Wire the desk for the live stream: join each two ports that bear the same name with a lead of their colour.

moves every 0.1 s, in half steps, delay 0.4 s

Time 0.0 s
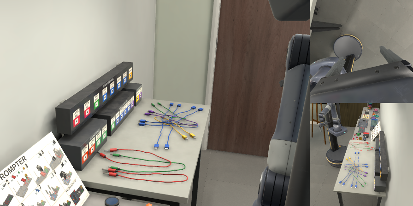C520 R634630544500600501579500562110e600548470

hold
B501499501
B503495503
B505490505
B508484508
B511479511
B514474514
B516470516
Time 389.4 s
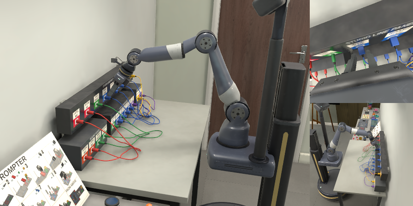C520 R449641660447584512523500597031e561570643

R487520505502498504500
R485526506501498506500
R489524504501500506500
R492516502
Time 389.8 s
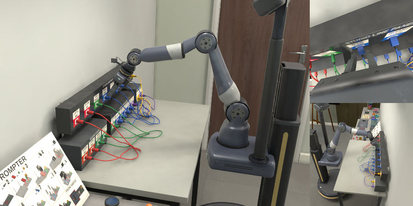C520 R449642660447584512523500597031e561570643

R496510500499500503500
hold
hold
R503498501
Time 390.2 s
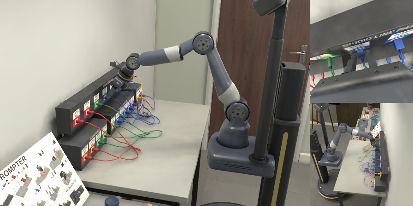C520 R445647661445582513522500597031e558572643

R503498501500500500469
hold
hold
hold
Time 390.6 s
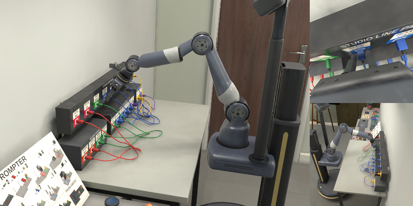C520 R444648661444582512522501597031e557572644

hold
hold
hold
hold
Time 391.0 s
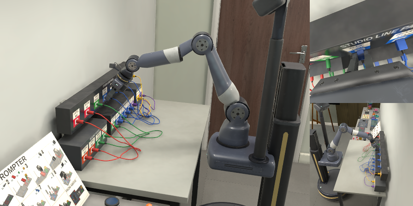C520 R445648661444582512522501597019e557572644

R506500499
R512500498
R518500495
R522500495
R523498496498500492500
R520496498496500489500
R513496499498500492500
hold
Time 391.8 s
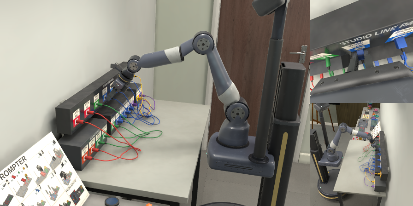C520 R446648660443581513522501597019e558572643

hold
hold
R503498501
hold
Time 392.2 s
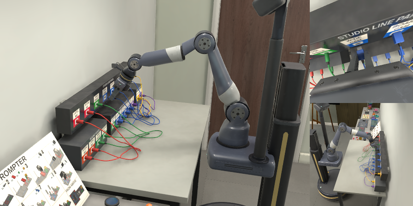C520 R450648660448585511522501597019e559571643

hold
R498498501
R494498501
R489498501
R490498503
R490498503
R489498504
R487498505
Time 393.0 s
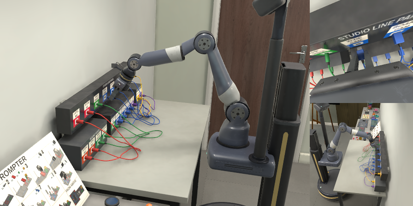C520 R449648660448585511522501597019e559571643

R487498505499500503500
R482498505
R479498507500500504500
R474498507
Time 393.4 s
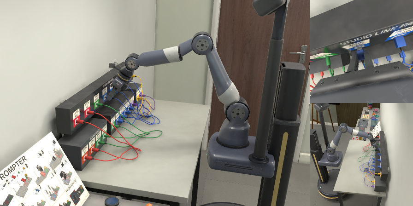C520 R446648660448585511522500597019e557573644

R468498508502498508500
R466498509
hold
hold
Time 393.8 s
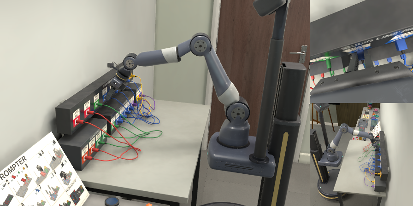C520 R445648661449585511523501597019e555574644

R480498504502500504500
R490498503501500502500
R496498500501500502500
R498498501
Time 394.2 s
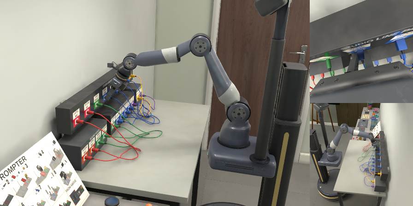C520 R445648661449585511522501597019e554575644

R498498501
R500498500
hold
hold
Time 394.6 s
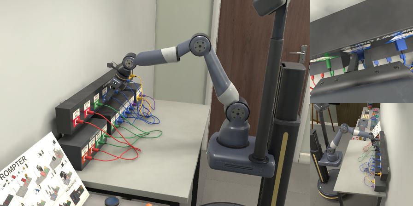C520 R445648661450586511523500597019e554574644

R500498500
R500498500498498501512
hold
R503498501500500500500
hold
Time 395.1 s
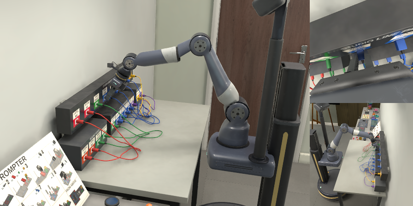C520 R445648661449585512523500597019e555574644

R504496500
R506488499
R514474501
R523460505
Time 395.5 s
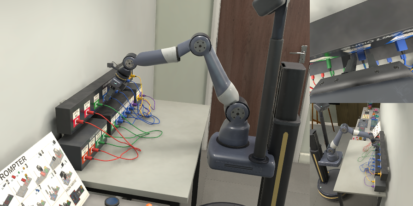C520 R444648661449585511522501598031e555574644

R529454520
R532460542
R533474560501500502500
R529488569
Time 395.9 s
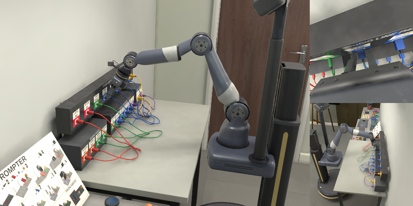C520 R446645661449585511522501598031e557573644

R523498572501502502500
R518508570
R514512559
R507516542
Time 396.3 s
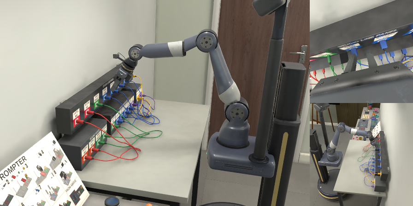C520 R452638669448585511522500598031e563569646

R503514521
R500510509
R499506503
hold
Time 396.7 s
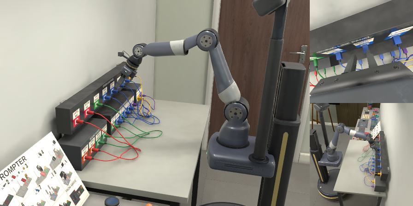C520 R455639683448585512523500597031e564569651

hold
hold
hold
hold
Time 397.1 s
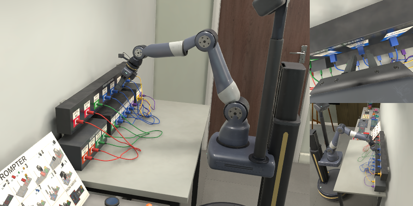C520 R455641686448584512523500597031e563570652

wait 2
R494510501501500502500
R486520503500500504500
R484526504500500504500
R489524504502500504500
R492518502
R496510502
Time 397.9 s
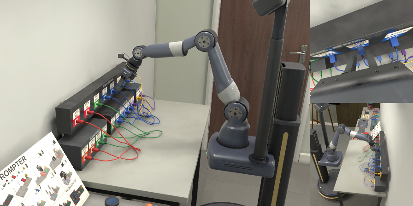C520 R454642686447584512523500597031e562571652

R498502501
hold
hold
R503498501499500503469
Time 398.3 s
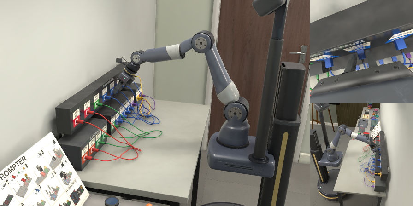C520 R451648687446583513523500597031e559572653

hold
R503498501500500500500
hold
hold
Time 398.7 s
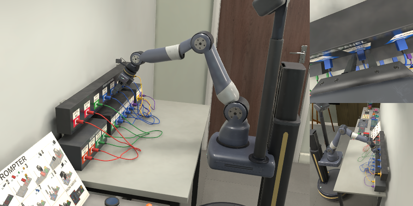C520 R451648687446583513523500597031e558573653

hold
R506498499
R512500498
R519500497
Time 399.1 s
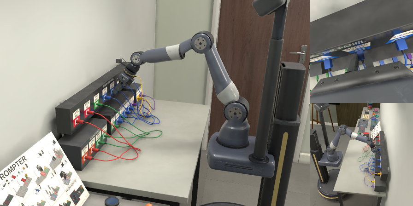C520 R451648687445583513523500597019e559573653

R520500496
R520498496498500496500
R519498497497500495500
R514496497
R508498498
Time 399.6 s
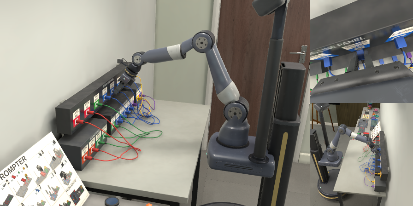C520 R453648687445582513523500597019e560572653

hold
hold
hold
R498498501
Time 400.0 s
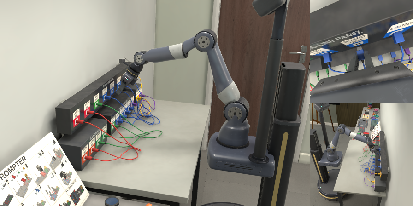C520 R456648686447584512523501597019e562571653

R494498501502500499500
R492498502
R490498503
R490498503
R489500504
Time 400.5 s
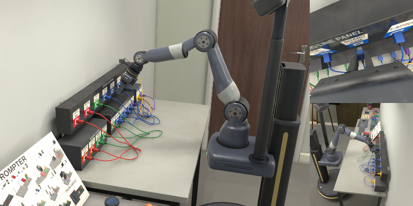C520 R455648686447584512523501597019e562571653

R489500504
R487498505
R482500505499500503500
R478500505500500504500
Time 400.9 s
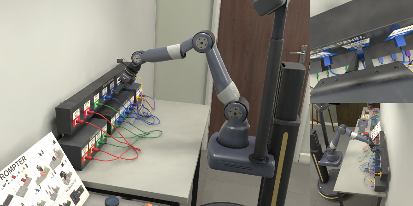C520 R453648687447584512523500597019e560572653

R474498507
R468498508502500508500
hold
R468498508
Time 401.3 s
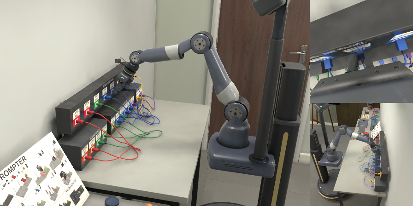C520 R451648687447584512523500597019e558573654

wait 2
R481498506502500504500
R490498503501500502500
R494498501501500502500
R498498501
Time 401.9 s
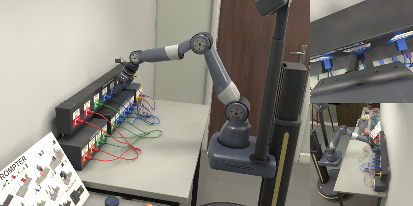C520 R451648687448584512523500597019e557574654

R498498501
R500498500
hold
hold
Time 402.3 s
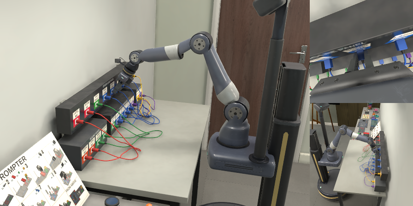C520 R451648687448585512523500597019e557574654

R500498500500500500512
hold
hold
hold
R504494500
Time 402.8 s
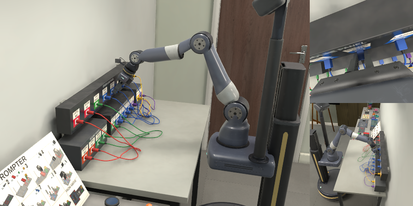C520 R451648687448584512523500597019e558573654

R511484499
R519468506
R529452516
R535450535
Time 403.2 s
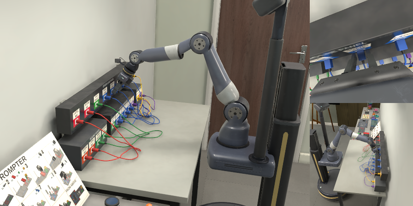C520 R451648687448584512523500597031e558573654

R539460559
R536474578
R532486583
R529494587
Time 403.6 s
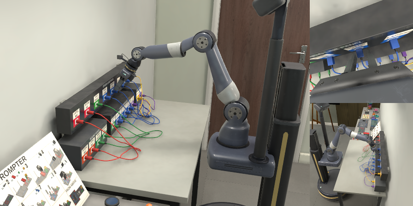C520 R454642689448584512523500597031e562571653

R526500589
R524502590
R523504588
R521508584
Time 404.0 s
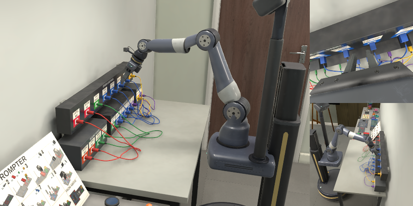C520 R461636704448584512523500597031e565570658

R519512581
R513514566
R506516545
R500516525
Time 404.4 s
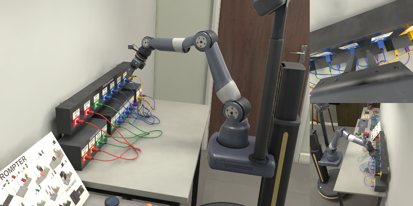C520 R466636721448584512523500597031e564574667

R499512510
R499504503
hold
hold
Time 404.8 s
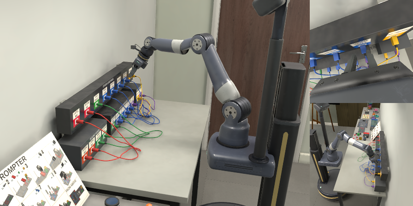C520 R468639738448584512523500597031e562579675

hold
hold
hold
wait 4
R501500497
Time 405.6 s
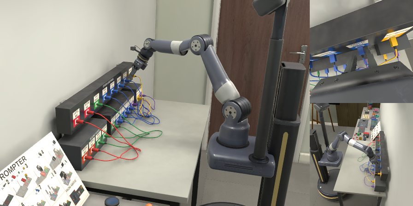C520 R468641740448584512523500597031e561580676

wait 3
R494508501502500504500
R485520501501500506500
R483526502501498506500
R488524502501500506500
R494518501
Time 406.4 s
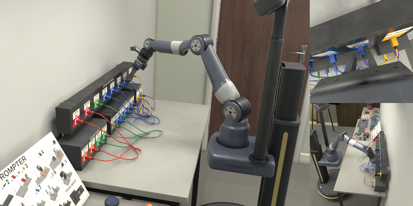C520 R468642739448584512523500597031e561580676

R496510500501500502500
R497504499
hold
hold
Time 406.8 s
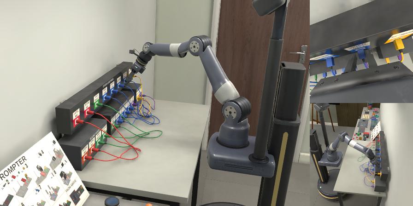C520 R464647740444582513523500597031e559581677

R502498499501500502469
hold
hold
hold
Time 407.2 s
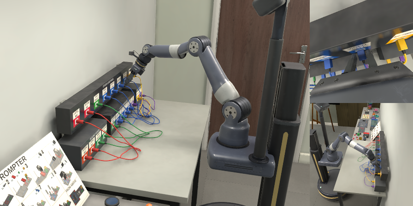C520 R464648740444582513523500597031e558582678

hold
hold
hold
hold
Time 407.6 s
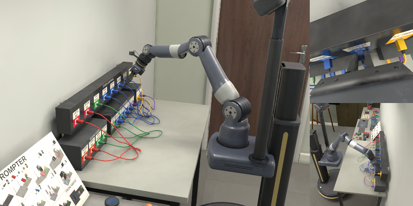C520 R464648740443581514523499597020e559582677

R507498496
R511498496
R518498495
R521498493
R521498493499500494500
R518498495497500490500
R511498496
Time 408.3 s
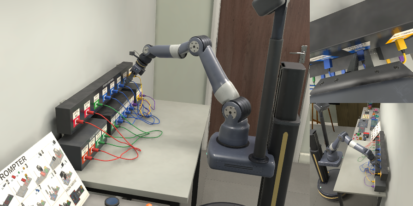C520 R464648740443581514523499597019e559581677

R508498498
hold
hold
hold
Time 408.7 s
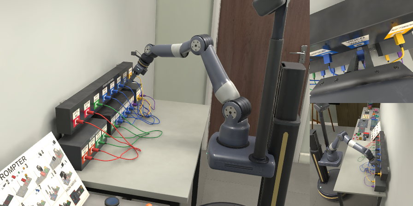C520 R468648739446583513523500597019e561580676

R498496501501500497500
R495494503
R492498502
R490498503
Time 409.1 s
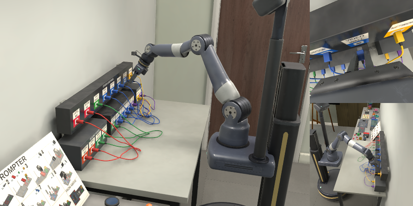C520 R469648739447584513523500597019e561579676

R489498504
R489498501
R488498502
R486498503501500502500
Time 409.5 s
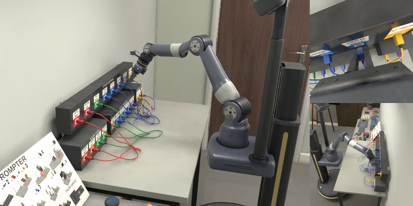C520 R467648739448584513523499597019e560580677

R482498505502500504500
R480496504
R476496506501500506500
R470496507
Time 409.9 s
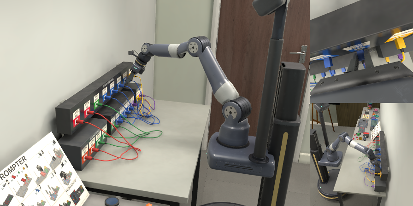C520 R464648740448584513523499597019e558582678

R468496508504500507500
hold
hold
R481496506502500504500
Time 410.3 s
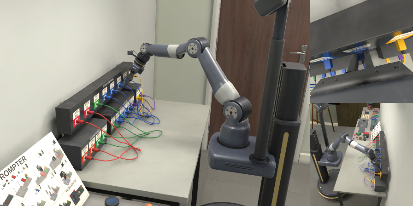C520 R464648740448584512523500597019e556584679

R490496503500500500500
R494496501
R497496499502500504500
R497496499
hold
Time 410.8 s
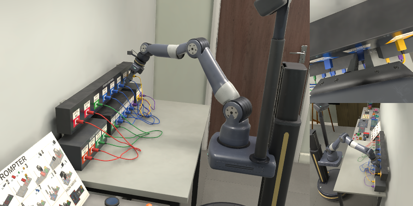C520 R464648740449585512523500597019e556584679

hold
R497496499501500502512
hold
R500498500
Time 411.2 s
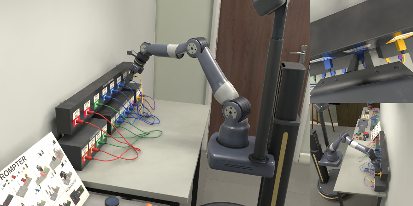C520 R464648740449585513523499597019e556584678

hold
R506494499
R511482496
R521466488
R529448475
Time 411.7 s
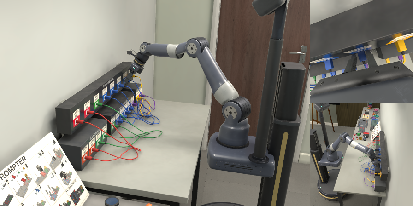C520 R463648740449585513523499597031e556584678

R532442455499500498500
R531450431499500494500
R526462415497500490500
R519472405496500489500
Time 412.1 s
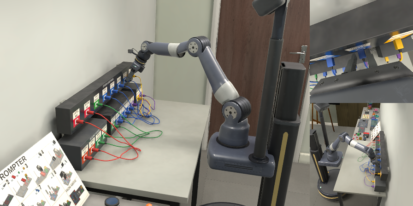C520 R465644739449585513523499597031e559581677

R515484403497500486500
R513490399496500484500
R511496403494498485500
R508498402495498487500
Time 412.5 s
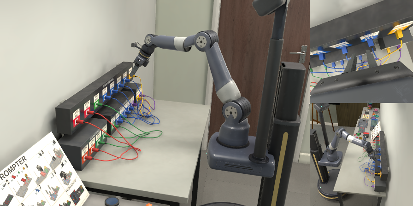C520 R472634726452587512523499597031e566573667

R507500400497500486500
R506502399497500486500
R505504401495500487500
R507502400495500487500
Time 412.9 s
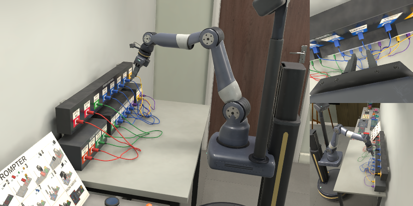C520 R475632704462592509523500597031e570568657

R507502400495500487500
R505502401497500486500
R504502404496500489500
R505502409496500493500
